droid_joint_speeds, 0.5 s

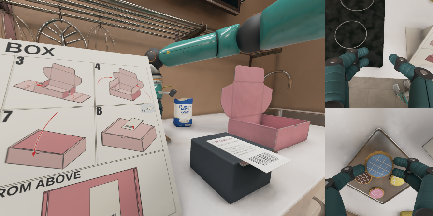R joints 90 77 -83 88 -78 82 95, 499 -362 975, -1 1 -100, -41 91 1, 49, tips 0 -33 136, 12 34 138, -12 32 137. L joints 132 112 -121 130 -93 45 -63, 441 328 1082, 61 -23 -76, -34 -94 1, 38, tips 0 28 145, 12 -27 146, -12 -27 147. Torso joints 481. Base. Head -46 8. Camera 173 -67 1096, 69 -71 -14, -72 -70 0

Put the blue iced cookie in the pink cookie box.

[0.08, 0.21, 0.05, 0.23, 0.05, 0.10, 0.28, 0.73, 0.000, 0.001, -0.002, 0.000, -0.001, -0.003, 0.000, -0.002, -0.002, 0.00, 0.00, 0.00, 0.00, 0.00, 0.00, 0.00, 0.70, 0.000, 0.000, 0.000, 0.000, 0.000, 0.000, 0.000, 0.000, 0.000, 0.000, 0.000, 0.000, 0.000, 0.00, 0.00]
